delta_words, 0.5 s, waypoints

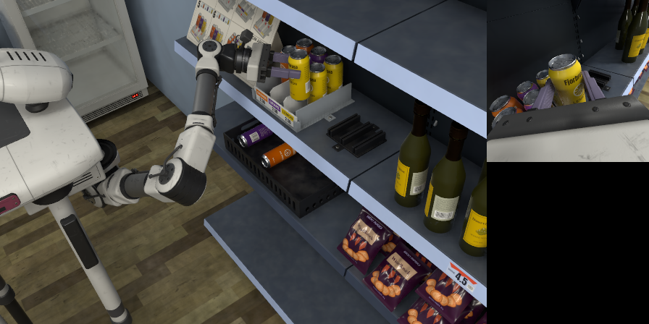R 59 733 1133, 98 17 -14, -14 0 -99, 52. Base. Camera 1259, -7 68 73, 99 11 0

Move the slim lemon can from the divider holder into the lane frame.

R right 1 down 26 away 2 tipaway 0 close 10 B500500500
